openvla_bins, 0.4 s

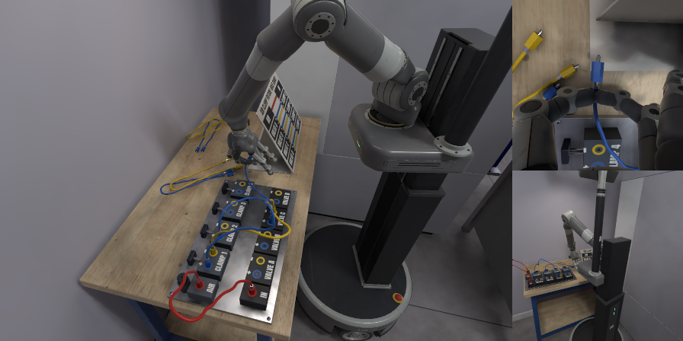R -32 -30 1094, 14 62 78, 96 10 -24, 0, tips 0 -15 159, 30 106 172, 0 6 160, -30 96 175. Base. Camera 747, -2 -76 -65

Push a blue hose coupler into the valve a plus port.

125 122 90 128 128 128 1 128 129 127 128 128 128 128 126 126 128 127 128 128 128 128
